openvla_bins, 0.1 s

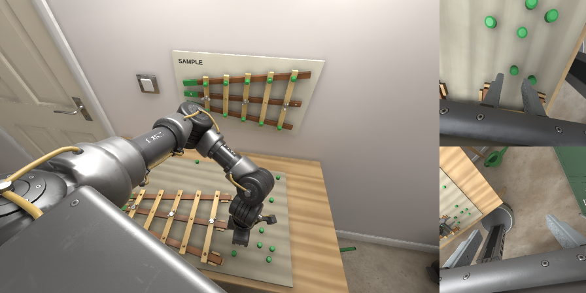R 519 119 221, 0 69 73, 84 39 -37, 110. L 71 310 683, 0 69 73, -21 71 -67, 31. Base. Head 33 47. Camera 782, 0 -69 -73

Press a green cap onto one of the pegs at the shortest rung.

128 128 128 128 128 128 255 128 128 128 128 128 128 73 128 128 128 128 128
